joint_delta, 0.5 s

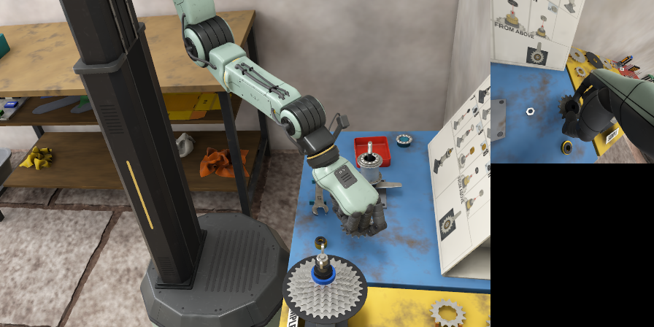R joints 48 16 71 2 -52 -4, 509 -430 889, -1 2 -100, 71 -70 -2, 15, tips 22 33 129, 23 79 131, 8 54 75, -14 52 68. Torso joints 839. Base. Camera 491 -1179 1679, -20 76 -62, 98 14 -14

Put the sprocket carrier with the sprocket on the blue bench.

R498515391501599496486t501516493i503483491m500500500r500500500 B500500500
